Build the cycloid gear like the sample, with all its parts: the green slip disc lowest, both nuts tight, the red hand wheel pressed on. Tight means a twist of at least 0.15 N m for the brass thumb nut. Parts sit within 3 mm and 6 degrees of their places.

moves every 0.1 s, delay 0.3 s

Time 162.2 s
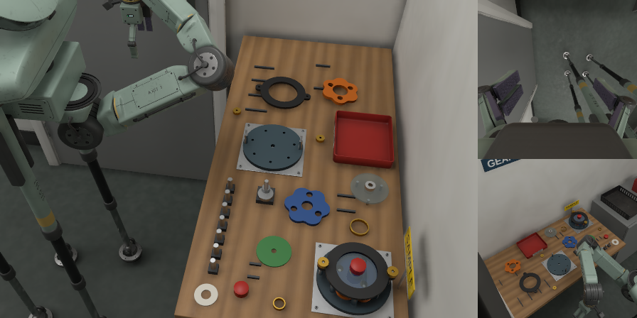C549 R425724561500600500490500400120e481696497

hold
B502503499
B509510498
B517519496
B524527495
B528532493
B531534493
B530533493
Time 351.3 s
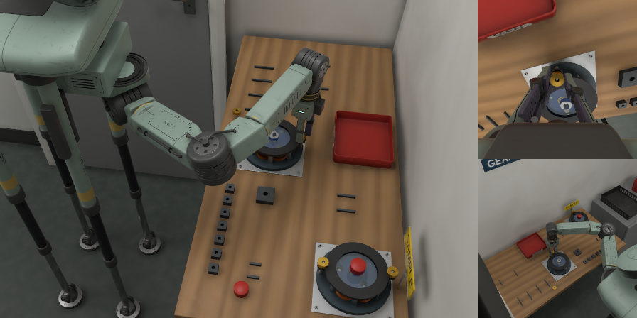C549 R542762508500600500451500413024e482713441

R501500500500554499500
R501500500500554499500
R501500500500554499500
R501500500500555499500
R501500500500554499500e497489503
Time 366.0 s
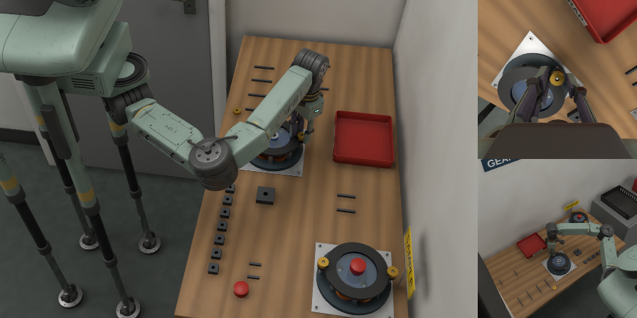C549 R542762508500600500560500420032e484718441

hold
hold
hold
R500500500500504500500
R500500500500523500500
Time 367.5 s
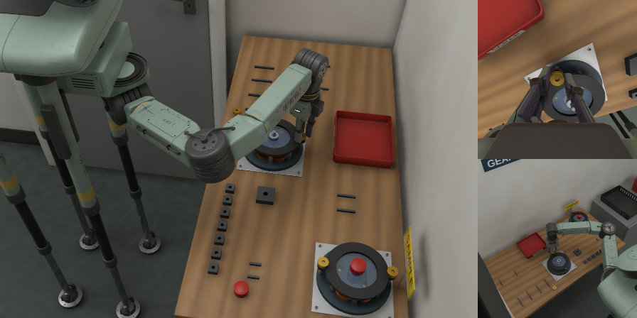C549 R542763509500600500426500433024e481709442

R500500499499554500500
R500500499499554500500
R500500499499554499500e497489502
R500500499500553499500e499499500
R500500499500554500500e499498500
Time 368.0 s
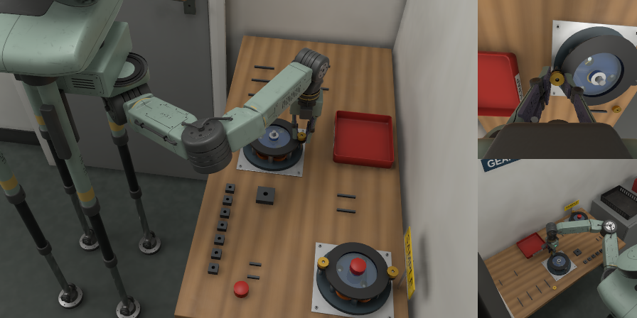C549 R542763509500600500404500529024e480702443

R500500499499554500500e500500500
R500500499499554500500e501503499
R500499499500554500500
R500499499500553500500e500501500
R500499499499555500500e501503500
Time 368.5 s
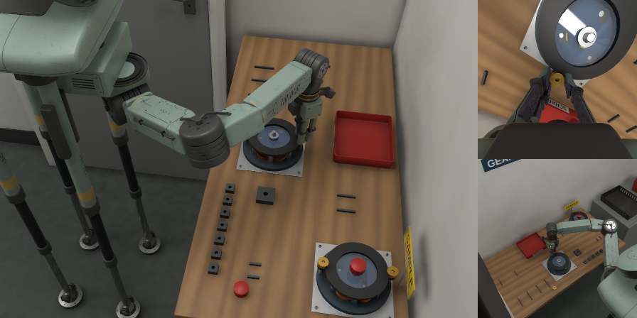C549 R542763509500600500466500594024e479701443

R500499499499555500500
R500499499500553500500e500499500
R500499499500554500500e500500500
R500499499500555500500e499496501
R500499500499553500500e501502500
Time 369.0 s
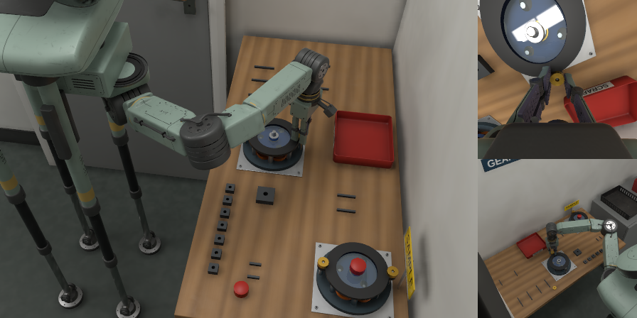C549 R542763508500600500570500571024e479701443

R500499500499554500500
R500499500500550500500e498491502
R500499499500533500500
hold
hold
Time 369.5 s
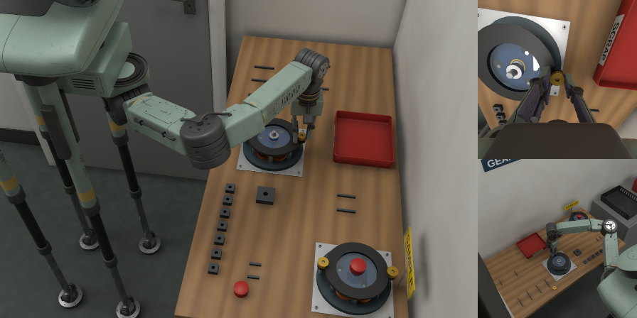C549 R542763508500600499599500487024e479700443

R500499500
R500499500500500500515
R500500500500500500508
hold
hold
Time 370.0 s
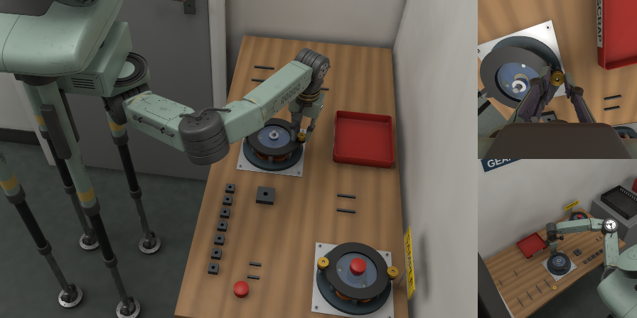C549 R542763508500600500591500459024e479698444

R500500500500496500500
R500500500500477500500
R500500500500457500500
R500501500500448500500
R500501500500446500500
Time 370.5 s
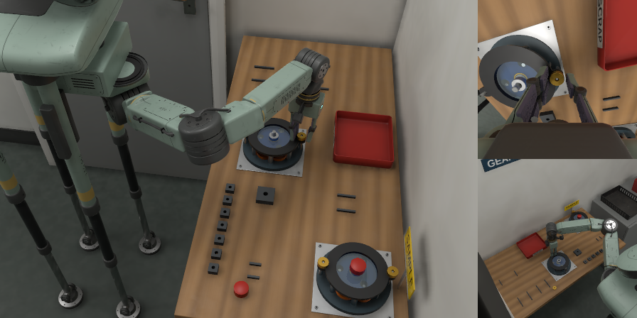C549 R542763508500600499594500466032e479699444

R500500501500446500500e504517497
R500500500500445500500
R500500500500445500500
R500500500500447500500
R499500500499446500500
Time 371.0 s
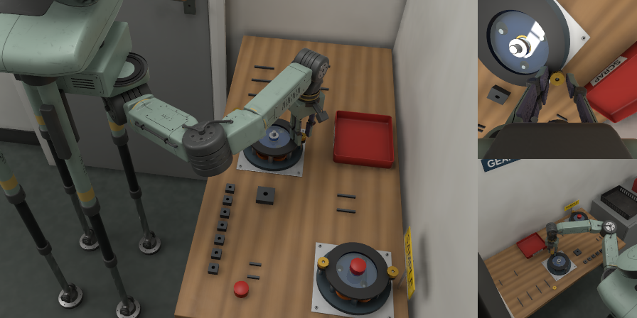C549 R542763508500600500580500560032e481706442

R500500500499445500500
R500500500500446501500
R500500500500446501500
R500500500500446500500e503512500
R500500500500446500500
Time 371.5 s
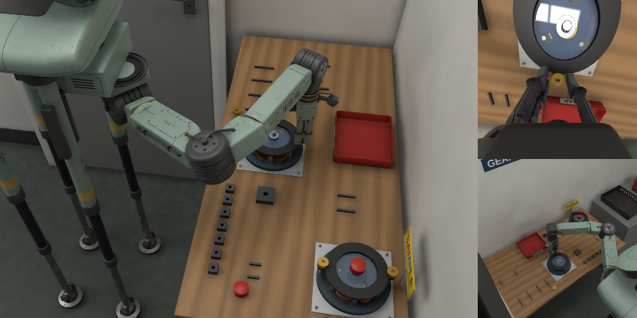C549 R542763508500600499489501599032e482712441

R500501500500446500500e499496500
R500500500500446500500
R500499500500447500500
R500500500500446501500
R500500500499445500500e499493501
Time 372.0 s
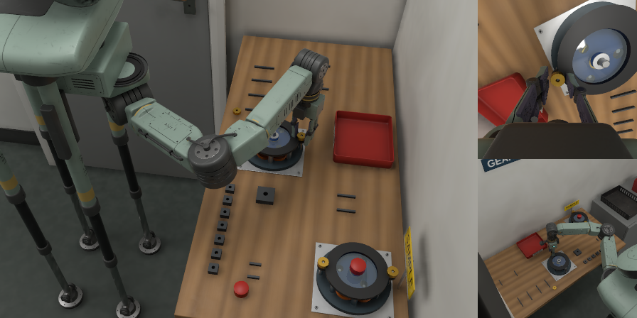C549 R542763508500600500409500542032e483716441

R500500500500446500500
R500500500500447500500
R500501500500446500500
R500500500500446500500e499495500
R500500500500445501500e498490500
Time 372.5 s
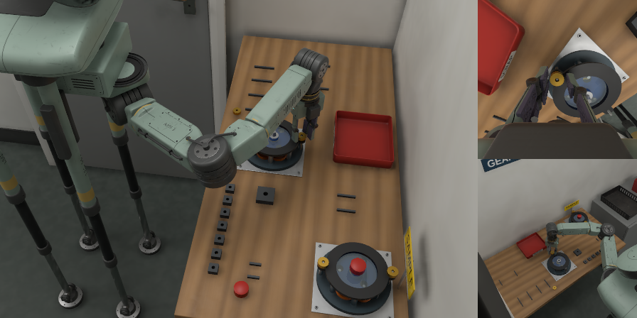C549 R542763508500600500417500444032e483715441

R500500500499447500500
R500500500500446500500
R500500500500446500500
R500500500500448500500
R500500500499468500500
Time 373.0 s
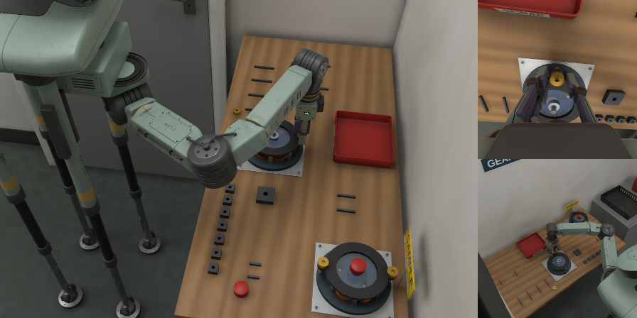C549 R542763508500600500515500401032e483717441

hold
R500500500500499500500
R500500500500500500483
R500500500
hold
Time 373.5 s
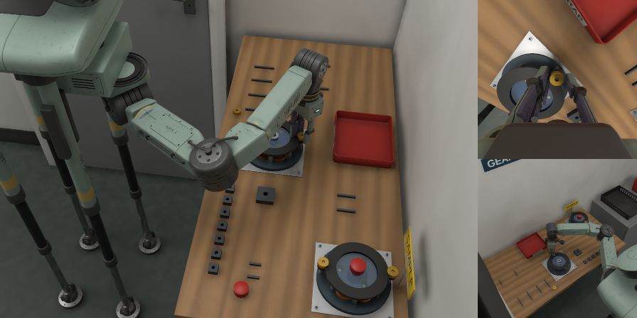C549 R542763508500600499560499420032e484719441

hold
hold
hold
hold
hold
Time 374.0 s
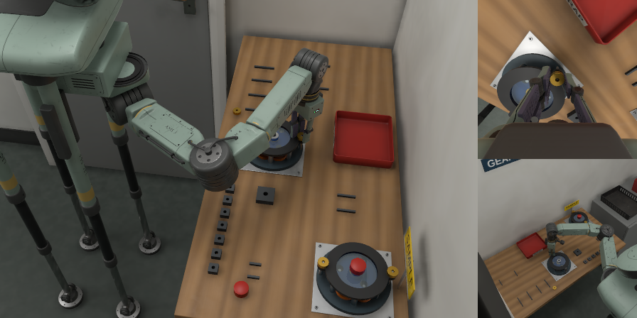C549 R542763508500600499560499420024e484719441

R500500500500504500500
R500500500500522500500
R500500500500542500500
R500500499500550500500
R500500499500552500500
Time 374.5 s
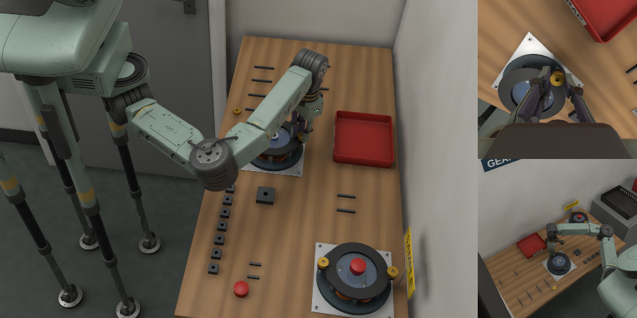C549 R542763508500600499548499412024e484718441

R500500500500553500500
R500500500500553499500
R500500500500553499500
R500500499500552499500
R500500499500552499500
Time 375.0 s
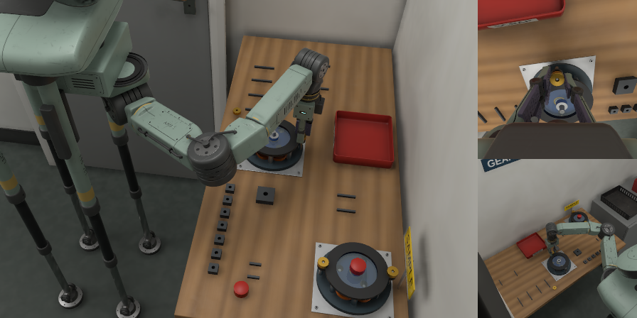C549 R542763508500600499462499407024e483714441

R500500499500553499500
R500500499500552499500
R500500499500552499500
R500500499500553499500
R500500499500553499500
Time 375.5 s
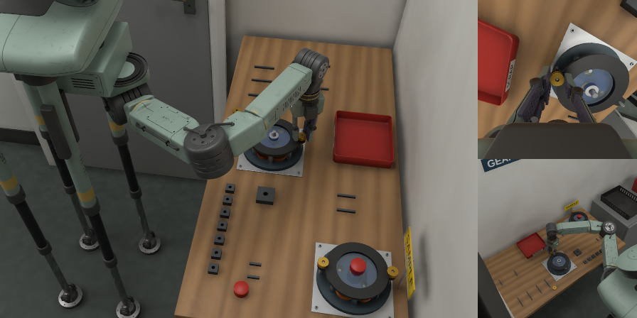C549 R542763509500600499402500481024e481708442

R500500499500553499500
R500500499499553500500e499496501
R500500499499552500500e501502500
R500499499499552500500
R500499499499554500500e500500500
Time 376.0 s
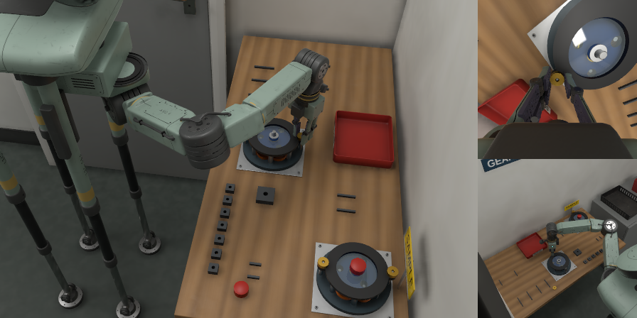C549 R542763509500600500432500573024e479701443

R500499499499554499500
R500499499499553499500e499496501
R500499499500552500500e501504499
R500499499500552500500
R500499499500553500500e500500500
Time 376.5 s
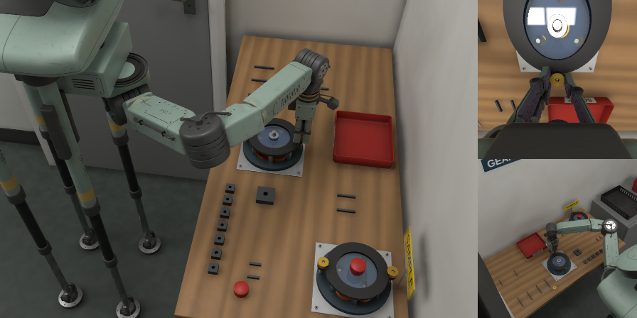C549 R542763509500600500534500594024e479700443

R500499499500553500500e501504499
R500499499500553500500
R499499500500555500500
R499499501499551500500e497487504
R500499500499531500500
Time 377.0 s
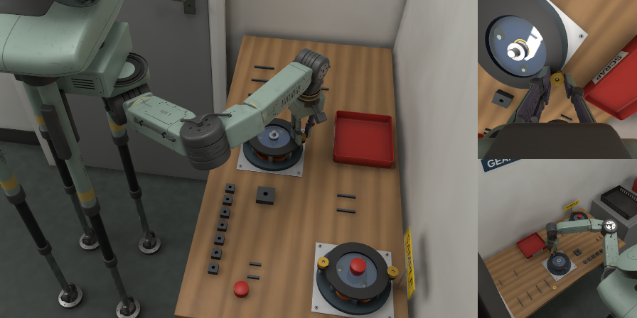C549 R542763508500600500594500534024e479702443

R500500500500513500500
hold
hold
hold
hold
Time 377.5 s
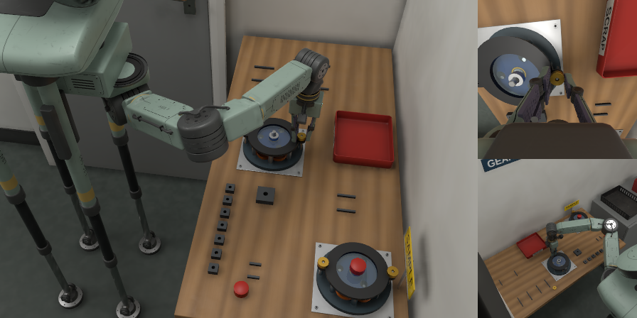C549 R542763508500600499597500476024e478697444

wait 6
R500501501500509500500
R500501501500518500500
R500501500500514500500
hold
hold
hold
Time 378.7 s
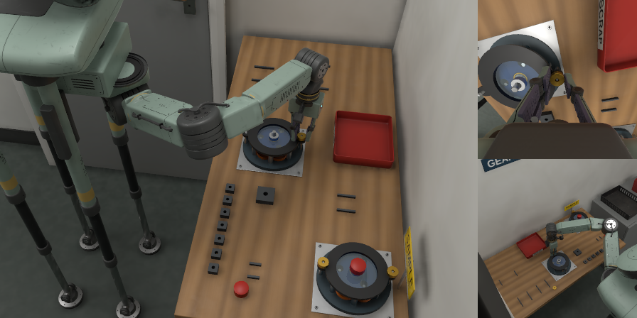C549 R542763509500600499592500462024e478696445

hold
R500500500500501500515
R500500500500501500508
hold
hold
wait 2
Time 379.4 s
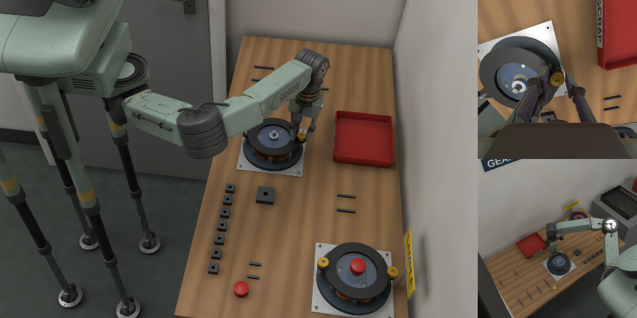C549 R542763509500600499592500460032e478695445

R500494500
R500487500e500503498
R500481500e501508496
R500480500e501503499
R500483500
R500488500500497500500
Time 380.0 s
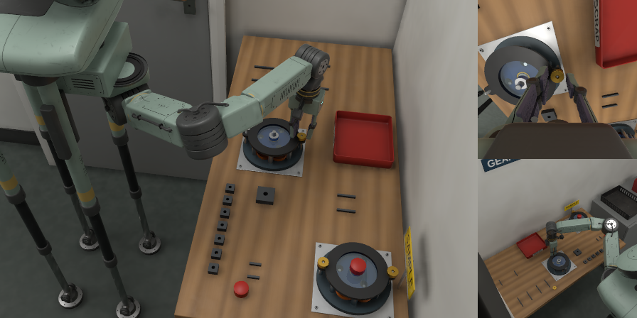C549 R542759509500600499592500460032e478695445

R500495500500479500500
R500499500500460500500
R500500500500452501500
R500500500500450501500
R500500500500451500500
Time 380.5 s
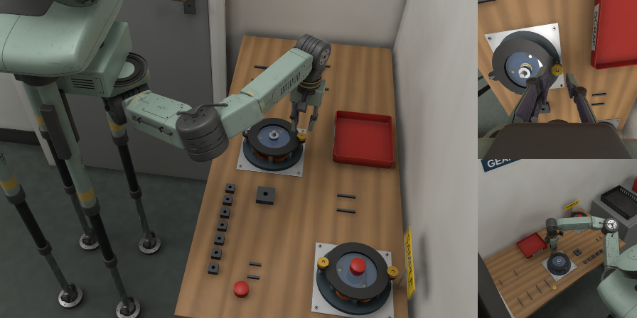C549 R542752508500600500598500480032e478696444

R500500500500451500500e503508499
R500500500500451500500
R500500500500451500500
R500501500500450500500
R499500501500453500505
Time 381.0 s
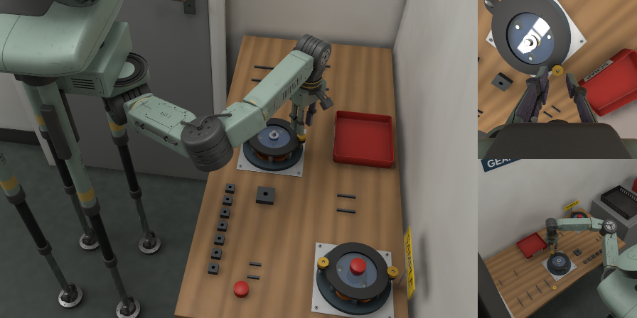C549 R542752508500600500567500574032e481704443

R493500506500469500500
R486500513500483500500
R477500521500488500500
R468500528500486500500
R464500533500484500500
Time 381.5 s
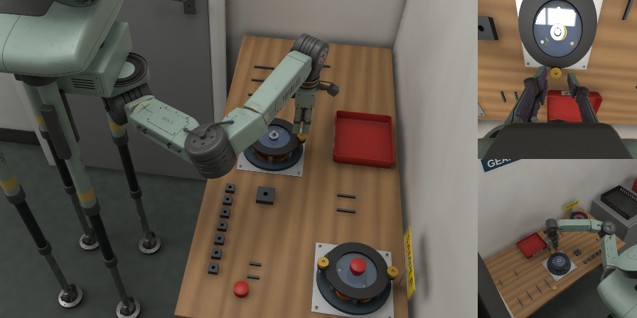C549 R540752510500600500507500600037e482708443

R462500535500483501500e510501509
R460500535500482501500e512501511
R461500535500482501500e513499513
R461500535500482501500e515497517
R462501535500483501500e517498519
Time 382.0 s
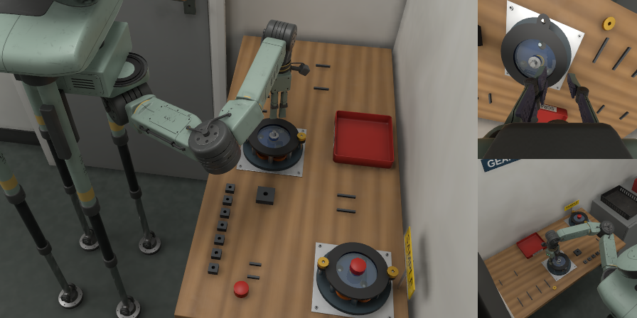C549 R521752527500600499478501598037e484708445

R463503533501484501500
R469507528501486500500
R478516520501490500500
R487524512500494501500
R494528506500497501500
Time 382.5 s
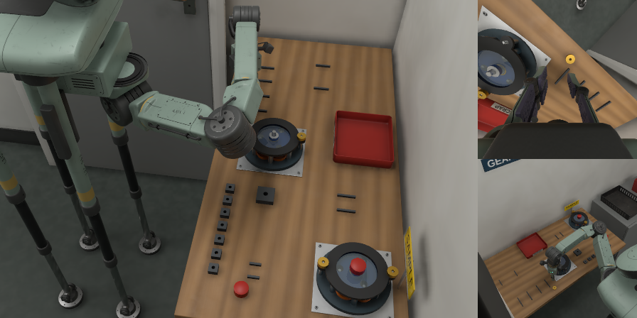C549 R500753545501600500448501585037e493706455

R498528502
R500523500
R500515499
R500507500
R500502500
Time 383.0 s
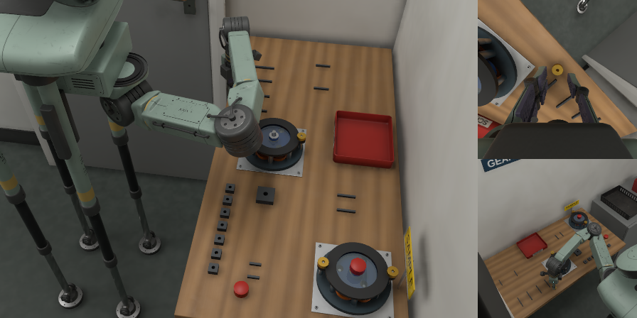C549 R495767549500600499441501581037e497710460

hold
hold
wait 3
R501506500
R501512501501500500500
R500513501
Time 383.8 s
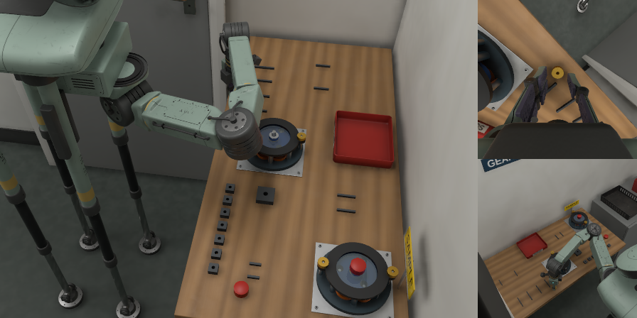C549 R495770549500600500441500581037e498712459

R499512500
R500510500
R500509500
R500506500
hold
